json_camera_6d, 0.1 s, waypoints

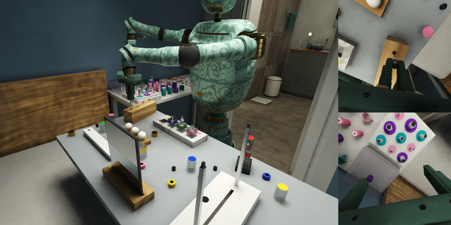R -245 -371 1362, -1 91 41, 8 41 -91, 110. L -192 -76 999, -3 91 40, -86 -23 45, 11. Base. Camera 1275, 2 -91 -41
{"right": {"position": [-0.245, -0.371, 1.362], "rotation": [0.997, -0.020, 0.078, 0.079, 0.407, -0.910], "gripper": 0.110}, "left": {"position": [-0.192, -0.076, 0.999], "rotation": [-0.502, 0.336, -0.797, -0.864, -0.227, 0.449], "gripper": 0.011}, "base": [0.000, 0.000, 0.000]}

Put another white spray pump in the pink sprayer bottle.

{"right": {"position": [-0.245, -0.370, 1.362], "rotation": [0.997, -0.020, 0.078, 0.079, 0.407, -0.910], "gripper": 0.110}, "left": {"position": [-0.182, -0.099, 0.978], "rotation": [-0.502, 0.336, -0.797, -0.864, -0.225, 0.450], "gripper": 0.000}, "base": [0.000, 0.000, 0.000]}
